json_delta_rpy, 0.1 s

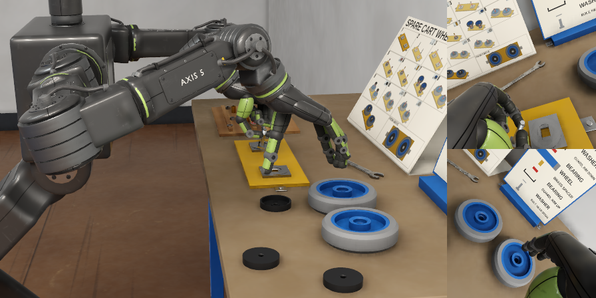R 418 -376 128, 0 -1 -100, 97 25 0, 96, tips 15 -12 123, 21 106 124, 4 106 125, -13 107 122, -28 104 102. L 409 -47 65, 12 -23 -97, -98 -20 -8, 0, tips 17 -36 106, 19 -54 108, 7 -45 63, -10 -42 56, -22 -42 51. Base. Camera 200 -1458 508, 8 95 -31, 100 -9 -2

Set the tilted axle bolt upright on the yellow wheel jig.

{"left": {"position": {"x": -0.5, "y": 1.9, "z": -0.5}, "rotation": {"roll": -2.2, "pitch": -0.7, "yaw": 0.5}}}
